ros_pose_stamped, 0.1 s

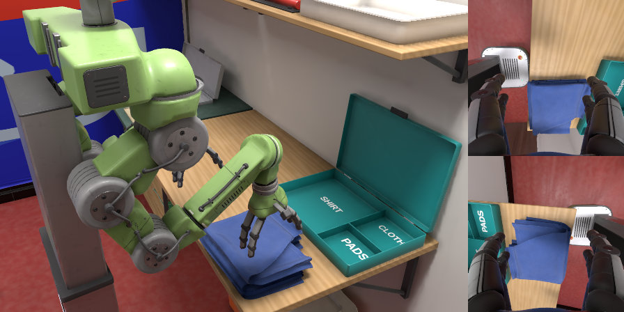R 324 -199 221, 14 0 -99, -99 0 -14, 126, tips 18 -74 147, 18 74 147, -18 74 147, -18 -74 147. L 308 176 221, 14 0 -99, 99 0 14, 126, tips 18 74 147, 18 -74 147, -18 -74 147, -18 74 147. Base. Camera -188 -881 920, 45 75 -48, 86 -52 -1
right_pose: {position: {x: 0.3241, y: -0.1993, z: 0.2207}, orientation: {x: -0.707, y: 0.704, z: -0.050, w: 0.051}}
right_gripper: {position: 0.1261}
right_thumb: {thumb_x: 0.0185, thumb_y: -0.0740, thumb_z: 0.1466}
right_index: {index_x: 0.0184, index_y: 0.0738, index_z: 0.1470}
right_middle: {middle_x: -0.0184, middle_y: 0.0737, middle_z: 0.1468}
right_ring: {ring_x: -0.0184, ring_y: -0.0737, ring_z: 0.1470}
left_pose: {position: {x: 0.3081, y: 0.1758, z: 0.2212}, orientation: {x: 0.705, y: 0.706, z: 0.049, w: 0.050}}
left_gripper: {position: 0.1261}
left_thumb: {thumb_x: 0.0184, thumb_y: 0.0739, thumb_z: 0.1466}
left_index: {index_x: 0.0184, index_y: -0.0739, index_z: 0.1467}
left_middle: {middle_x: -0.0184, middle_y: -0.0743, middle_z: 0.1467}
left_ring: {ring_x: -0.0184, ring_y: 0.0740, ring_z: 0.1469}
base: {forward: 0.0000, left: 0.0000, turn_left: 0.000}

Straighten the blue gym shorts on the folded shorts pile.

finished: true
